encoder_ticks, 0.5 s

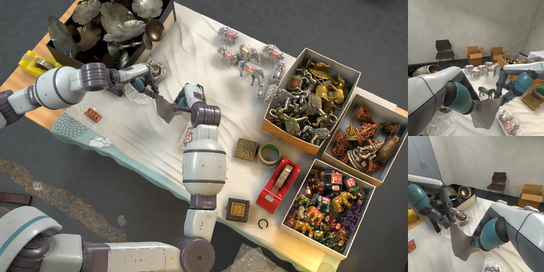R joints 64 48 -37 95 82 -62 18, 760 -202 216, -19 51 -84, 94 33 -2, 0, tips 21 48 155, 25 66 155, 9 56 79. L joints 69 20 -48 107 31 -78 70, 744 -108 251, 2 -50 -86, -100 -4 0, 0, tips 21 -48 155, 25 -66 155, 9 -56 79. Torso joints 480. Camera 199 -725 1680, 31 23 -92, 52 -86 -4
2782,2592,1629,3131,2984,1344,2257,0,21,48,155,25,66,155,9,56,79,2837,2276,1503,3266,2403,1162,2850,0,21,-48,155,25,-66,155,9,-56,79,480

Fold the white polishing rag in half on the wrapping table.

2770,2622,1620,3221,2805,1368,2516,0,22,68,148,28,47,149,9,56,78,2840,2280,1507,3237,2428,1195,2811,0,23,-69,148,28,-49,150,9,-56,79,480
